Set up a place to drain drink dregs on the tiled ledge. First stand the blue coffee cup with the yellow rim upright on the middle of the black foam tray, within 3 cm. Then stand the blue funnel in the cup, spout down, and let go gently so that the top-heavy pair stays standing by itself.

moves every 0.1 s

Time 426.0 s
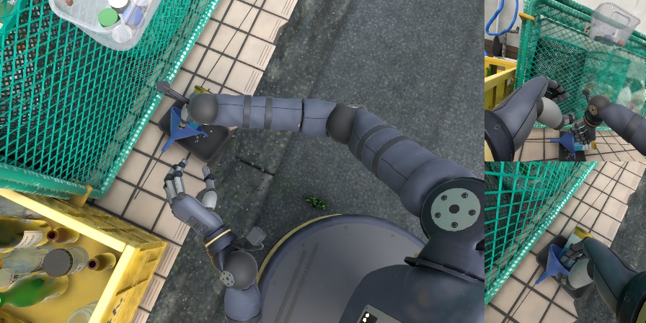C579 R466736320452583470524545586023t515528624i521566625m504566625r487566622l472568609e563682302 L482681277496541591587546483034t515477624i521429625m504428625r488428622l473426609e514703154

R495509497t500501500i500501500m500499500
R497506498t501505499i500497500m500498500
R499502499t501509497i500495499m500497499
Rt500499500i500501500m500501500
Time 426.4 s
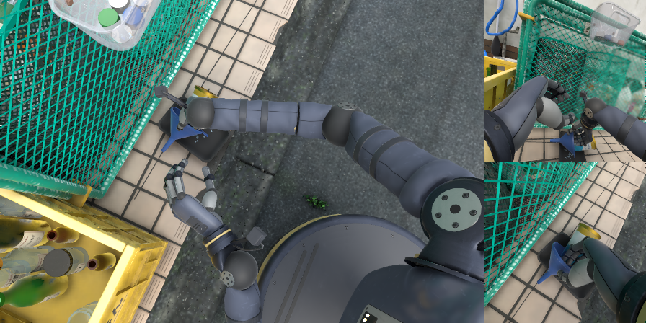C579 R464739319452583470524545586015t516535623i521564625m504565625r487565622l472567609e562683301 L482681277496541591587546483034t515477624i521429625m504428625r488428622l473426609e514703154

R500500500t500503500i500499500m500499500
Rt500503500i500499500m500499500r500496500l500496500
Rt501510497i499495499m500496499
Rt499497502i500500501m500498501
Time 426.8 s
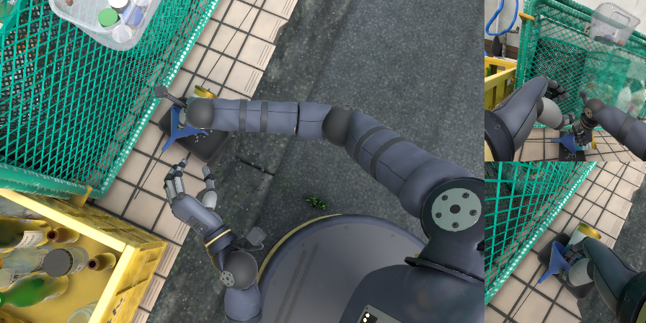C579 R464739319452583470524545586008t516539622i521562624m504563624r487563622l472564609e562683301 L482681277496541591587546483034t515477624i521429625m504428625r488428622l473426609e514703154

Rt499492502i500499501m500497501r500494500l500495500
Ri500499501m500497501r500494500l500495500
Ri500496500m500495500r500494500l500494500
Ri500495500m500495500r500494500l500494500
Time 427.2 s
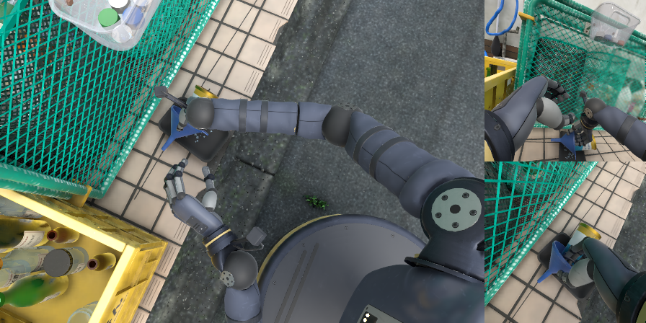C579 R464739319452583470524545586013t515532624i521560625m504559625r487556622l472559609e562683301 L482681277496541591587546483034t515477624i521429625m504428625r488428622l473426609e514703154

Ri500495500m500495500r500495500l500494500
Ri500495500m500495500
Ri500495500m500495500
Ri500495500m500496500
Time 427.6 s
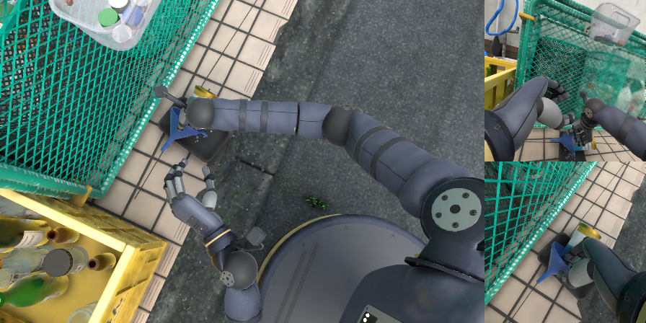C579 R464739319452583470524545586008t515531624i521554626m504553625r487551622l472553609e562683301 L482681277496541591587546483034t515477624i521429625m504428625r488428622l473426609e514703154

Rt500507499i500497499m500499499
Rt500504501i500497500m500499500
Rt500503500i500499500m500499500
Rt500505499i500495498m500498500r500495499l500496500
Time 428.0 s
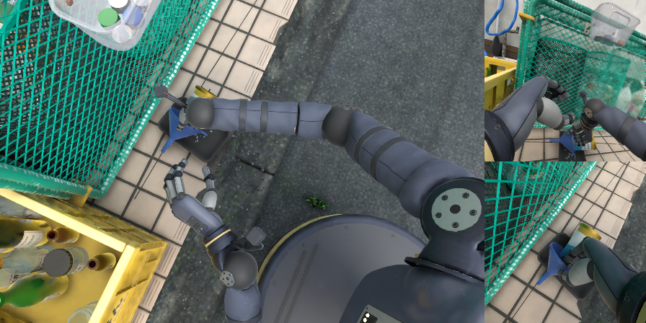C579 R464739319452583470524545586004t515533625i521553626m504551625r487551622l472553609e562683301 L482681277496541591587546483034t515477624i521429625m504428625r488428622l473426609e514703154

Rt501512496i499491496m500497498
Rt502518493i499493496m500496497r501496498
Rt502519493i499495497m500497498r501497499
Rt502522493i500493498m500496500
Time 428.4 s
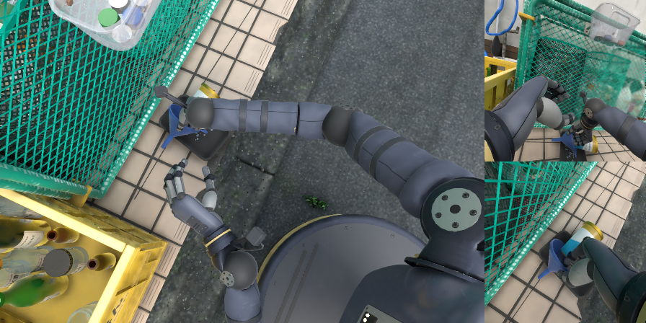C579 R464739319452583470524545586000t515533624i520548625m504548623r487550622l472549609e562683301 L482681277496541591587546483034t515477624i521429625m504428625r488428622l473426609e514703154

Rt502521493
hold
Rt500514496i499493498m501497499
Lt500502500i500498500m500499500r500498500l500499500
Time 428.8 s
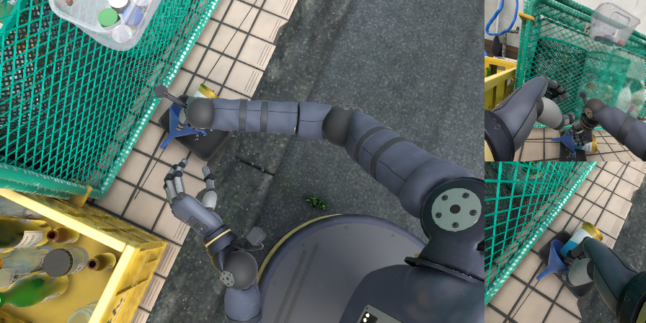C579 R464739319452583470524545586000t516534624i522550626m504548625r487549622l472549609e562683301 L482681277496541591587546483034t515477624i521429625m504428625r488428622l473426609e514703154

R499499499
R499499499499500502500 Li500499500
R498498498497500503500 Lm500499500
R497498498496500504500
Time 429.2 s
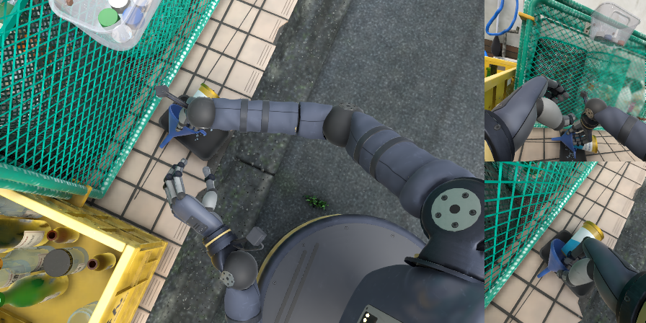C579 R464739319450581469523547585000t516533625i521549625m505547625r487549622l472549609e562683301 L482681277496541591587546483037t515479624i521427625m504427625r488426622l473425609e514703154

R496497497495500505500
R497497496495500505500
R496494494496500505500
R495491492497500504500
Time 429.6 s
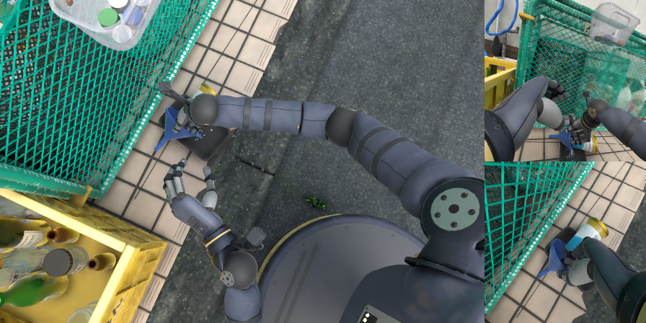C579 R462737317445575463519554582000t516533625i521549625m505547625r487549622l472549609e564684301 L482681277496541591587546483037t515479624i521427625m504427625r488426622l473425609e514703154

R495487490499499502500t500516495i499495498m500497498
R495483488502497502500 Lr500502500l500501500
R497477486505494503500 L500501499499501501500t500496500i500502500m500501500
R501474485507491504500 L500501498498501502500t500499500m500502500
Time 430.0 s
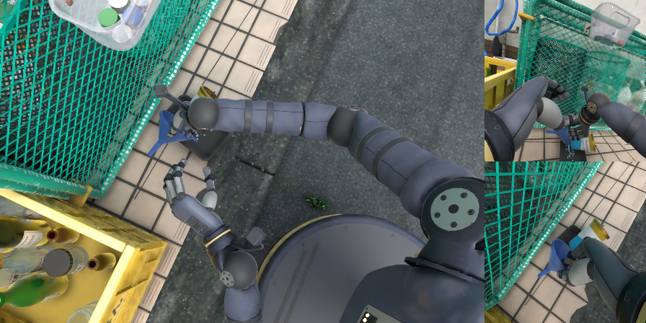C579 R460729312443574463513553584000t516533625i520549625m505547624r487548622l472549609e565684301 L482681276496541591587546483036t515479624i521427625m504427625r488428622l473425609e513702154

R503472485509488505500 L500502496496502504500t500495500i500502500
R505474486511487506500 L500504494495503506500t500501500i500500501
R505481488511487506500e516495511 L499506492493504507500i500499500
R505489491511487506500 L499506492492505508500i500499500
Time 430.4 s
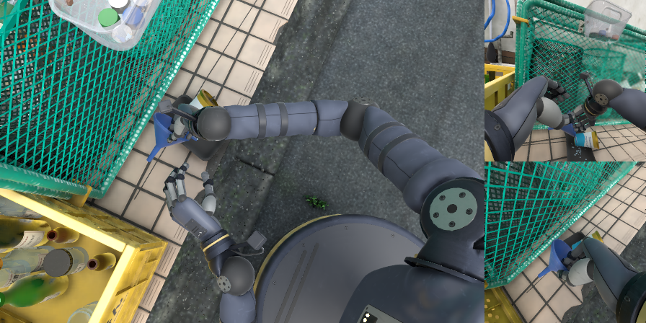C579 R462719306444575464493539592000t516533625i520549625m505547624r487548622l472549609e571682305 L482683274496548588582552476033t515477624i521429626m504429625r488428622l473426609e508701150

R504495493511486506500 L499507492492505508500
R504498493511486507500t499516495i500496499m500496498r500499500 L499506492493505508500
R504500494511487507500 L500506492493505508500i500501500
R504500495511487506500 L500506493492505508500
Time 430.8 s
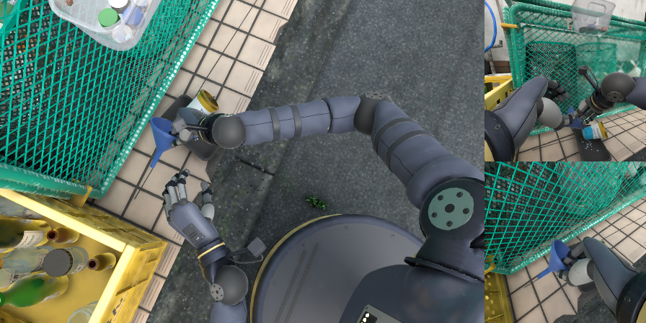C579 R464718303444575465472522593000t515533625i521550626m504547625r487548622l472549609e578681307 L482686270496557582573558464034t515478624i521428625m504429625r488428622l473426609e500697144

R504500494511486506500 L499506493492505508500
R505500494511486507500i500493497m500496497 L499506492492505508500
R505500494510487507500 L500506492492505508500e480485490
R504499495511487506500 L500506492492505508500e481485491
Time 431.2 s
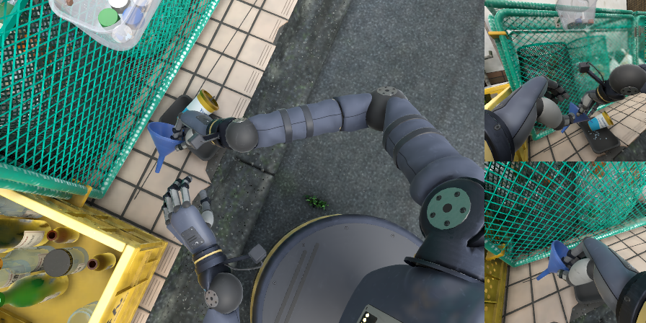C579 R465718300444576466452503588000t515534625i522550626m504547624r487548622l472549609e584680309 L481689267494566575563561452034t515478624i521429625m504429625r488428622l473426609e492691140

R504500495511487506500t499516495 L499507492493505507500e483486492
R505500494511487506500m501495497 L499507493493505507500
R505499494511487506500t499516494r500498499 L499506495492505508500
R504500494511486506500t499516494i499492497 L499506497492505508500
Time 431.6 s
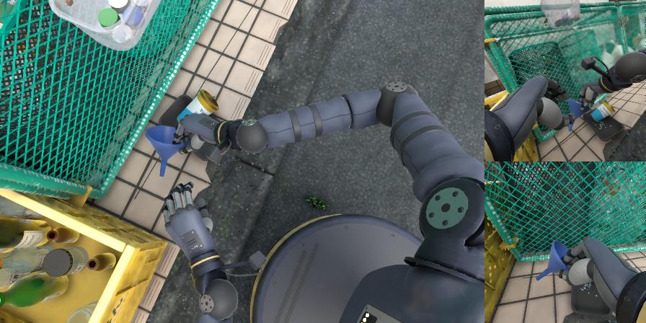C579 R467718298444577468436484575000t516534625i522551626m504547624r487548622l472549609e589678311 L481693264491573568552562440034t515478624i521429625m504429625r488428622l473426609e485686137

R504501495511486507500t499517494m501494497 L497506500492505508500
R504501496511487507500 L496506503492505508500
R504502495510487506500i498491497 L495506504492505508500
R503502495511487506500t499518494 L495507504493505508500
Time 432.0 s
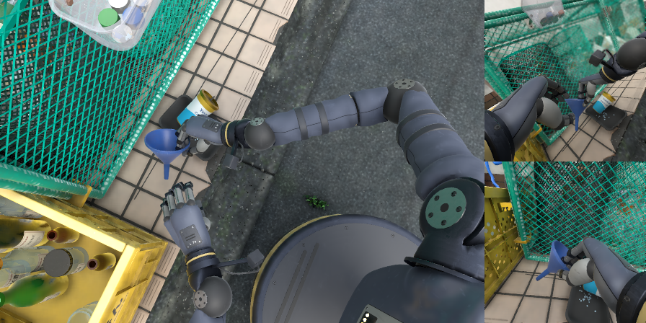C579 R469718296443576469425467557000t516534624i522551626m504547624r487548622l472549609e593677312 L479696264487579560539559430034t515478624i521429625m504429625r488428622l473426609e479680139

R503502496511487506500 L496506505493505508500
R504503496511487506500 L496506505492505508500
R504503496511487506500 L496507504492504508500
R503503495511486507500t499519493 L495507504492504508500
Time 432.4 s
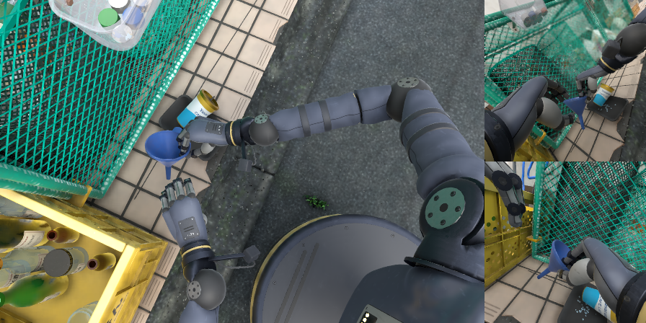C579 R470719294442576471419452534000t515534625i521550626m504547624r487548622l472549609e594676312 L477699266481583552527555421034t515478624i521429625m504429625r488428622l473426609e474674143

R503502495510486507500 L495507504492505508500
R504502496510487506500 L496506505493505508500e489483510
R504502496511487506500 L496507504493505508500
R503503496511487506500 L496507504492505508500
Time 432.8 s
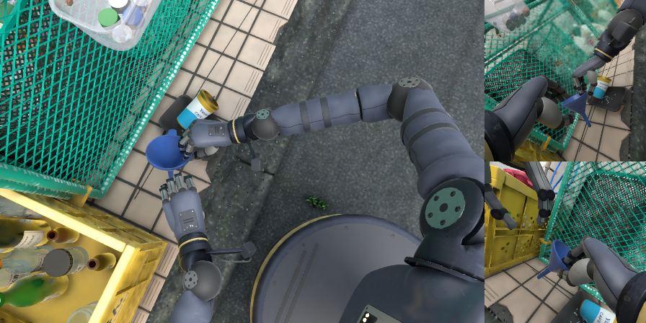C579 R472720292441575471420441509000t515534625i521550626m504547624r487548622l472549609e595676312 L475702267474586544515549414034t515478624i521429625m504429625r488428622l473426609e469667147

R503503496511487506500 L496507504492505507500
R503502496511487506500 L497505504493504507500
R503502495510487506500 L497504503495503505500
R503502496509488506500 L498502502497502503500
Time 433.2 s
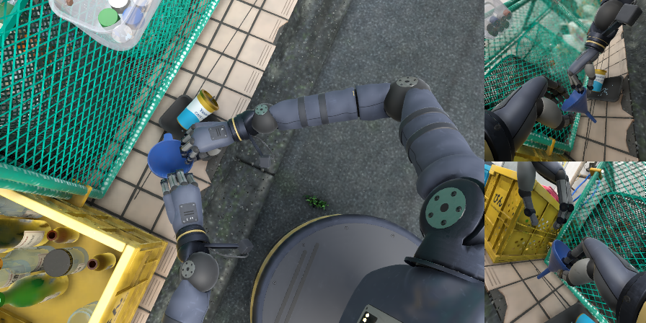C579 R473722290440575472426434484000t515534625i521550626m504547624r487548622l472549609e593676312 L473705269467587537505540409034t515478624i521429625m504429625r488428622l473426609e467662152

R502501497507491504500e498503498
R501500498505494503500 L500500500
R501501499m500494496
hold
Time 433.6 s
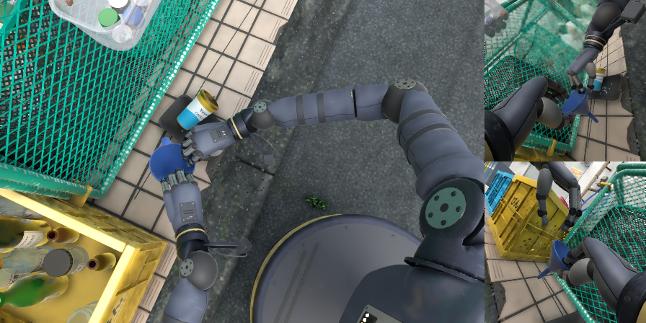C579 R474722289439574472432433471000t515534625i521550626m504547624r487548622l472549609e593677312 L473705269467587536504539408034t515478624i521429625m504429625r488428622l473426609e467661152

hold
hold
L499504502500500501500t500499500i500501500r500503500l500503500
L498509506499500502500t501493499i500504499m500502499
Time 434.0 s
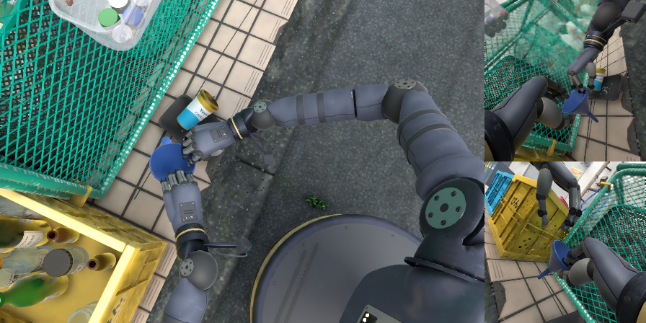C579 R474722289439574472432433472000t515534625i521550625m503547624r487548622l472549609e593677312 L472705269466587536504539408034t515478624i521429625m504429625r488429622l473426609e467662153

L496515509498501503500t500499500i500501500m500501500l500503500
L494520511499501503500t500494499i500503499m500502499r500505500l500505500
L493522510t500500501i500501501m500502501r500503500l500503500
L493520508500500501500t500498500i500503500m500504500r500504500l500505500
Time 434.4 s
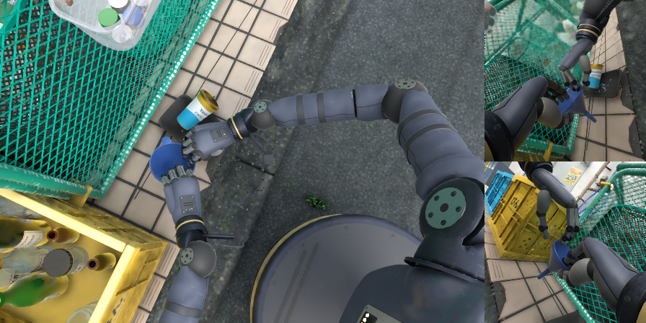C579 R474722289439574472432433472000t515534625i521550625m503547624r487548622l472549609e593677312 L470714273464586535501538407026t515473624i521432625m504431625r488434622l473431609e469666157

L494514506t500498501i500503501m500504501
L496509504t500499500i500502500m500502500r500502500l500502500
Lt500494499i500503499m500501499
L499501500t500498500i500502500m500503500
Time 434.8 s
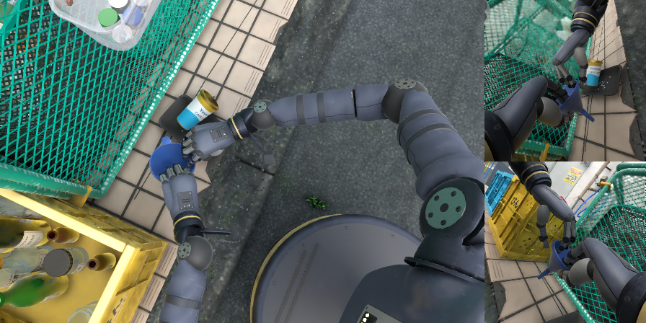C579 R474722289439574472432433472000t515534625i521550625m503547624r487548622l472549609e593677312 L468718275463586535501538407021t515471624i521435625m504434625r488436622l473434609e471668159

Rt498519493m502493496r501499500 Lt500495499i500503500m500502500
Lt500500501i500501501r500503500l500503500
Lt500497500i500505500m500505500r500505500l500505500
Li500505500r500505500l500505500
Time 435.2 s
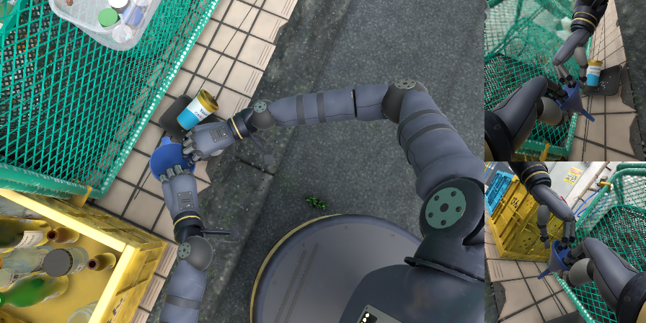C579 R474722289439574472432433472000t515534625i521550625m503547624r487548622l472549609e593677312 L468718275463586535501538407015t515468624i521438626m504437625r488439622l472437609e471668159

Lt500496500i500506500m500505500r500505500l500505500
Li500506500m500505500r500505500l500505500
Lt499497500i500506500m500505500r500505500l500505500
Lt499496500i500506500m500505500r500505500l500505500
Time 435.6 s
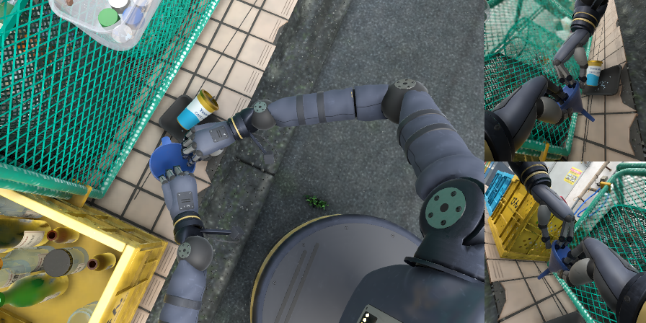C579 R474722289439574472432433472000t515534625i521550625m503547624r487548622l472549609e593677312 L468718275463586535501538407005t515465624i521445626m504444625r488445622l472443609e471668159

Lt500501500i500502499m500505500r500504500l500504500
Lt500497499i500505498m500500499r500506500l500505500
Lt501490496i499509496m500501498
Lt501481493i499509496m500502498
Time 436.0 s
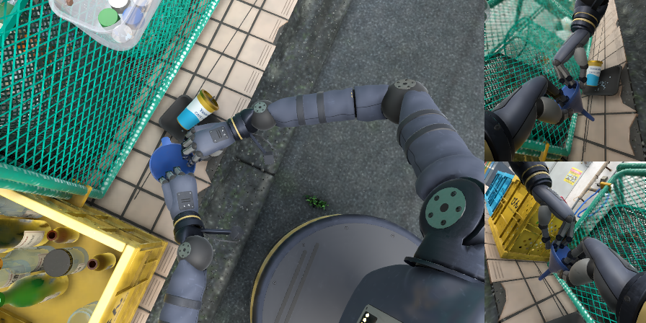C579 R474722289439574472432433471000t515533625i521549625m503547624r487548623l472549609e593677311 L468718275463586535501538407004t516467625i521448626m504447624r488451622l472448609e471668159

Rt498520493i500494498 Lt501479493i499508496
Lt501480493i500508496
Li500508496r500502499
Lt500482493i500508496
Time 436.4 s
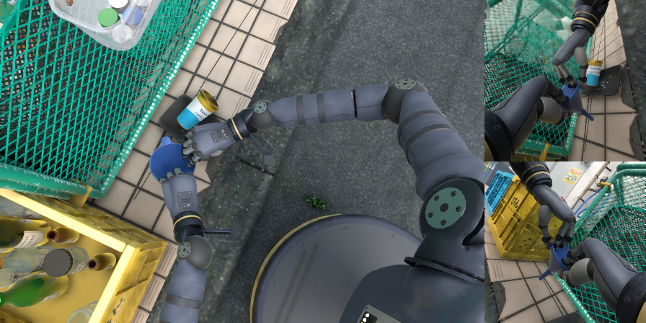C579 R474722289439574472432433471000t515533625i521549625m503547624r487548623l472549609e593677311 L468718275463586535502538407001t516465624i521448626m504449623r487451622l472449609e471668159

hold
hold
Rt499511497i500497499m501496498r500499500
Rt500501500i500501500m500499500r500499500
Rt500499500i500502500m500502500r500502500l500502500
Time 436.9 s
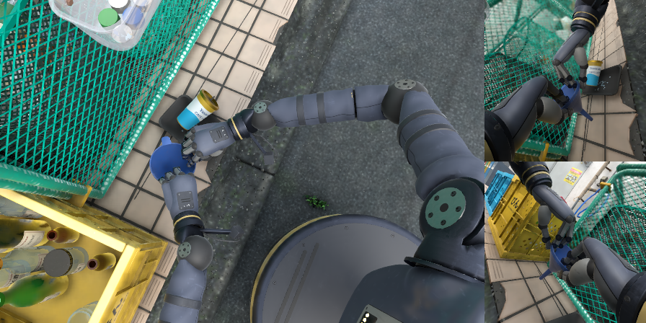C579 R474722289439574472432433472002t515531625i521549625m502547624r487548623l472549609e593677311 L468718275463586535502538407001t516465624i521448626m504449623r487452622l472449609e471668159

Rt500498500i500503501m500503500r500504500
Rt500497499i500505500m500504499l500504500
Rt500494499i501516501m498513501r500512500l499510500
Rt500487499i500519500m499520501r499522501l499526500 Lt499486496i500502499m500499501
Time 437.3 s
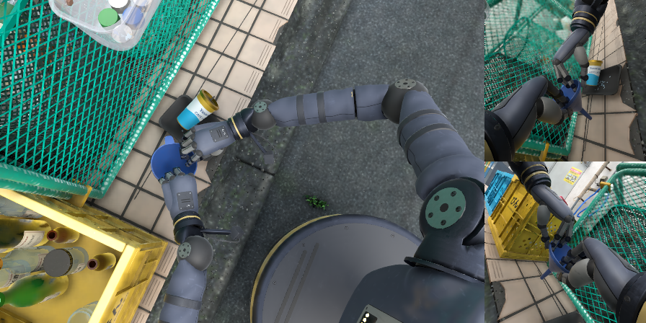C579 R474722289439574472432433472015t515527624i521557627m502556624r487557623l472556609e593677312 L468718275463586535501538407001t515466624i521450625m504449623r487451622l472449609e471668159

Rt500490500i500518500m500516501r500517499l501524499
Rt500497500i499510499m501511501r500509499l502518498
Rt500503500m502505500r501503498l502504499 Lt500485495r501503498
Rl500498501
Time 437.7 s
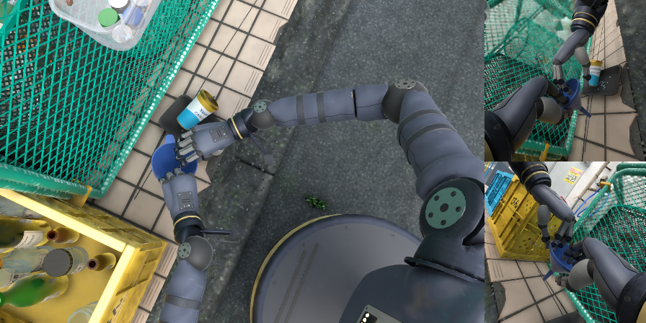C579 R474722289439574472432433472034t515521624i521571626m503570625r487571622l473577608e593677312 L468718275463586535501538407002t515466625i521450625m504449624r487451622l472449609e471668159

Rm501501500
hold
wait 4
R500499500
R502496501
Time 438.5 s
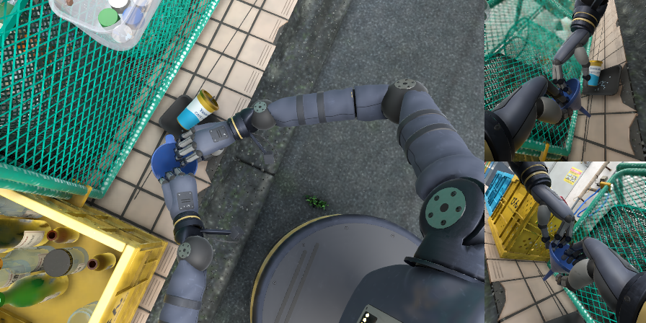C579 R474722289439574472432433472033t515523624i521571626m503571625r488572621l473574609e593677312 L468718275463586535501538407002t515466625i521450625m504449624r487450622l472449609e471668159

R506492503
R511488506
R515484508500501499500
R514486512499505498500t500492500i500509500m501508500r500508500l500508500 L500500499500499500500
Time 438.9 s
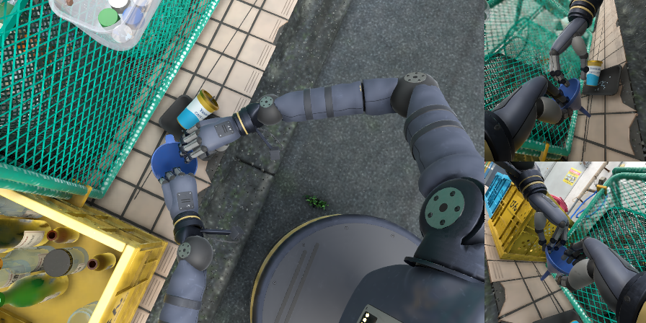C579 R478717292439574472431433472033t515523624i521571626m503571625r488572621l473574609e598672314 L468718275463586535501538407002t515466625i521450626m504449624r487450622l472449609e471668159

R511492515497509496500t500483500i500517500m501517500r500515501l500516499 L499500498501497499500e501501498
R508500518495512494500t500476500i500524500m500522501r500519501l500519498 L498500496503495498500
R506504521494514493500t500474499i500524499m500526500r500522500l500519495 L497500493504493498500
R504506522494516493500i500515500r500516499l500512495 L496501492505491498500
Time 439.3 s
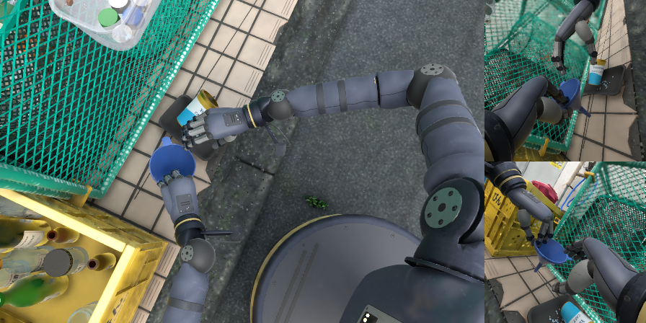C579 R482716299441577477423438489080t515500625i521595626m504594626r488592622l473594607e603668316 L467718273463586535508541409002t515466625i521450626m504449624r487450622l472449609e473671156

R503507523494517493500t500490499i500507499r500512499l499509496 L496501492506490497500
R503508522494516493500i500503500r500506500 L497501492506490497500
R504507522494516493500 L496501491505490497500
R504507522494516492500 L496501492505490497500
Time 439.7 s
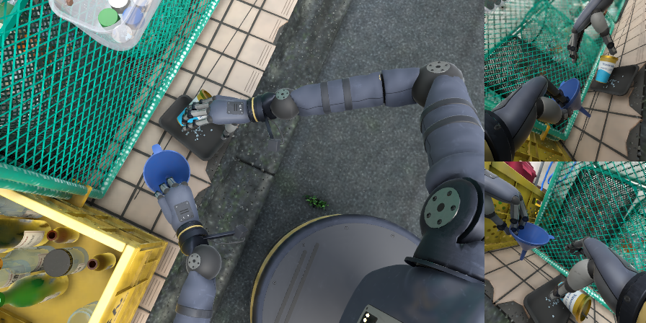C579 R484719309445582484417446514096t515489624i521604625m504604625r488604622l472603603e605666316 L465718270461585537524547415002t515466625i521450626m504449624r487450622l472449609e478678152

R503507523494516492500 L496501492506490498500
R502507523495516492500 L496501492506491498500
R501508521495517492500 L496500492505491497500e509510494
R500508520494517493500 L497500493504492498500e507508496
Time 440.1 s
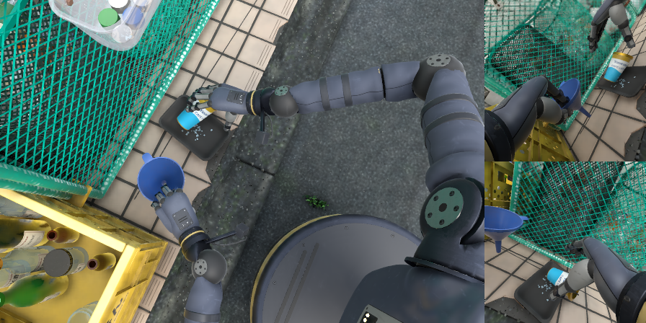C579 R485723319451587489418459539096t515490624i521604625m504604625r488604622l472603603e603663319 L464719266460583538537553424002t515466625i521450626m504449624r487450622l472449609e483684149

R499508520494516493500 L499501495503494499500
R498508521494516492500 L499500497502497499500
R498507520494516492500
R498508520495516493500
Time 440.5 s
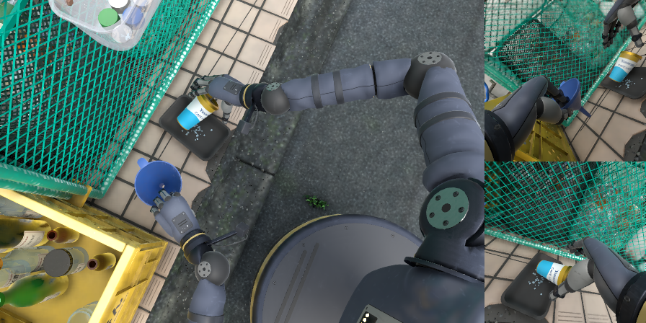C579 R485727328459591492426472562096t515490624i521604625m504604625r488604622l472603603e599663320 L463719265459583538542555427002t515466625i521450626m504449624r487450622l472449609e485686148

R498508519495515493500
R498506516495513494500
R499503511497509496500
R500502506499505498500
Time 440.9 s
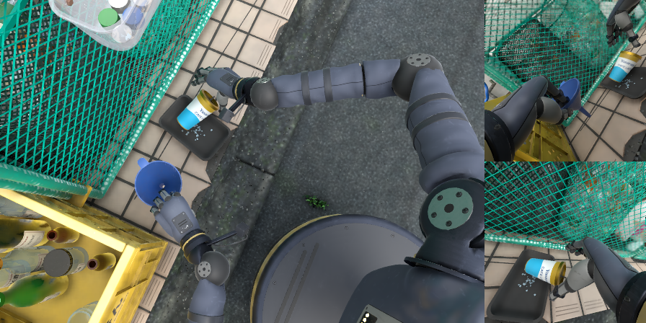C579 R484730335465593492437483576096t515490624i521604625m504604625r488604622l472603603e594665319 L463719265459583538542554427002t515466625i521450626m504449624r487451622l472449609e485686148

R500501503500502499500
L500500500
hold
hold
R498503500
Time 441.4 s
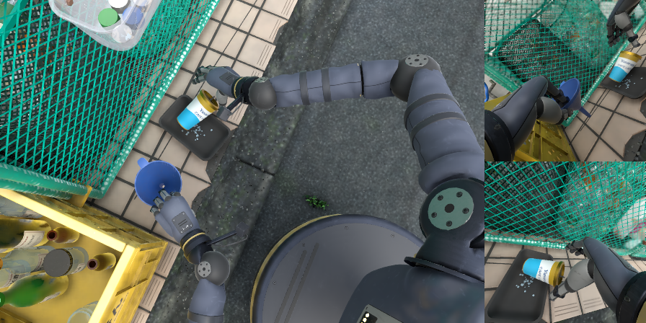C579 R484730336466594493439484577096t515490624i521604625m504604625r488604622l472603603e593665319 L463719265459583538542554427002t515466625i521450626m504449624r487451622l472449609e485686148

R496508500500499500500 Lt499484495i499501499
R493514499
R492519499500499500500
R491522499
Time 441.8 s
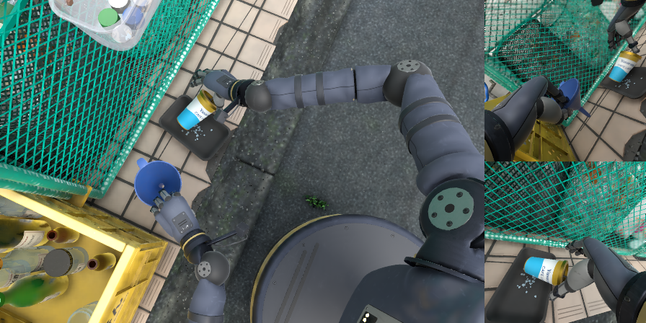C579 R482736336466594492438484576096t515490624i521604625m504604625r488604622l472603603e590669317 L463719265459583538542554427001t515465625i520449626m504449624r487451622l472449609e485686148

R492522499t500506501i500494501m500496500r500497500l500498501
R492521498m500495500r500496500e487510493
R494519498m500495500
R495513499t500505501i500498500m500499500r500497500l500497501
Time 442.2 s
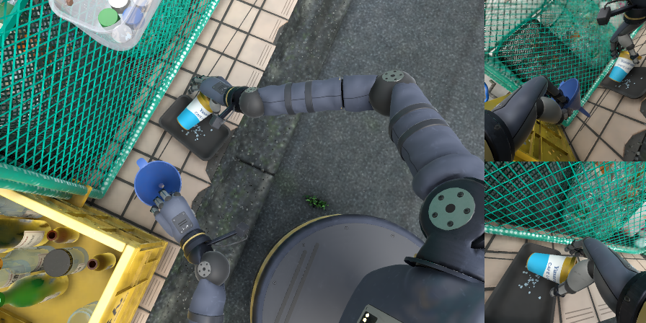C579 R478745335466594492437484576089t515495625i521598626m504600625r488601622l472601604e585674314 L463719265459583538542554427001t515465625i520449626m504449624r487451622l472449609e485686148

R497509499t500499500i500501500m500499500l500501500
Rt500499500i500501500l501497501
Rl501497502
R500499501l501498501
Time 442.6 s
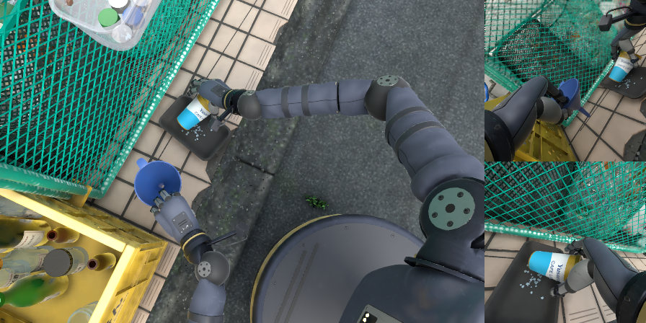C579 R478747335466594492437484576089t515495625i521599626m504599625r488599622l472598605e584675313 L463719265459583538542554427001t515465625i520449626m504449624r487451622l472449609e485686148

hold
Rl500501500
R500500500
Rt500507500i500493500m500491500r500493500l500496502
Rt500511500i500489500m500488500r500489500l500489504
Rm500488500r500489500l500489503
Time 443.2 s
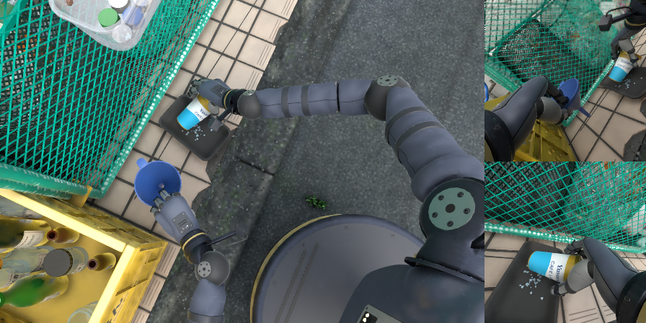C579 R478747335466594492437484576076t515501625i521592626m504592625r488593622l473594607e583675313 L463719265459583538542554427001t515465625i520449626m504449624r487451622l472449609e485686148

Rt500509499i500491499m500488500r500489500l500490502
Rt500509499i500490499m500488500r500489500l500494500
Rt500510500i500489500m500495500r500490500l500495500
Rt500502500i500502500m500500499r500497500l500498500
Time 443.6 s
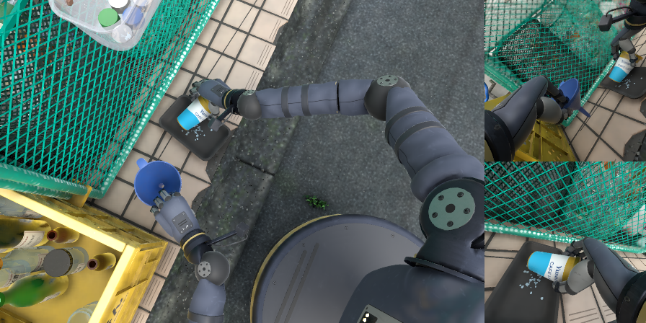C579 R478747335466594492437484576059t516507624i521580625m504582626r488581622l473582609e583675313 L463719265459583538542554427001t515465625i520449626m504449624r487451622l472449609e485686148

Rt499507500i500503500m500500499
Rt499511500i500501500m500499500
Ri500498500m500497500
Rt499512499i500494500m500493499l500497500
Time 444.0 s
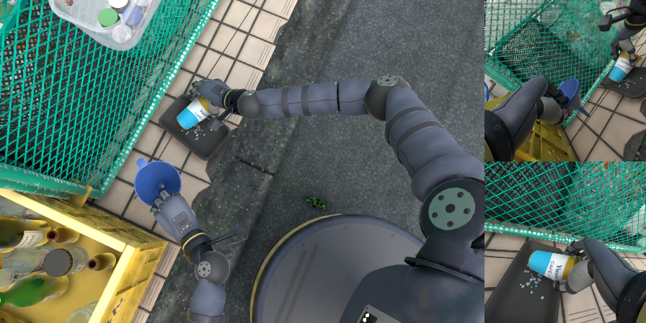C579 R478747335466594492437484576058t516510625i521582625m504584625r487582622l473582609e583675313 L463719265459583538542554427001t515465625i520449626m504449624r487451622l472449609e485686148

Rm500492499r500498499
Rl500497500
hold
Rt499512499
R500498500
R500494500
R500488500
